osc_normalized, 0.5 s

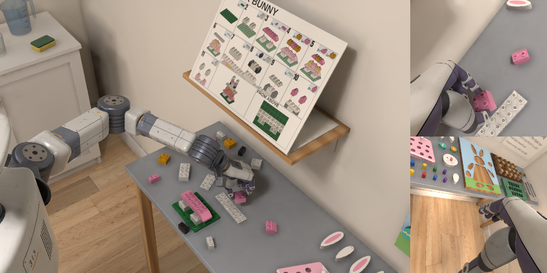R 444 -238 1027, 0 0 -100, 100 0 0, 96, tips 15 -12 123, 21 106 124, 4 106 125, -13 107 122, -28 104 102. L 609 331 864, 1 0 -100, -98 -19 -1, 15, tips 15 -25 124, 16 -66 125, 7 -44 64, -10 -41 57, -21 -40 52. Base. Camera 449 -612 1944, 4 75 -66, 100 -6 0

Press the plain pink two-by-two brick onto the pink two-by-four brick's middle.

[0.000, 0.000, 0.000, 0.000, 0.000, 0.000, -1.00, 0.000, 0.000, 0.000, 0.000, 0.000, 0.000, 0.000, 0.000, 0.000, 0.000, 0.000, 0.000, 0.000, 0.000, 0.000, -0.657, -0.037, 0.130, 0.001, 0.002, 0.484, 1.00, 0.000, 0.000, 0.000, 0.000, 0.000, 0.000, 0.000, -0.006, -0.005, -0.006, -0.004, -0.003, -0.003, -0.006, -0.006, 0.000, 0.000, 0.000]
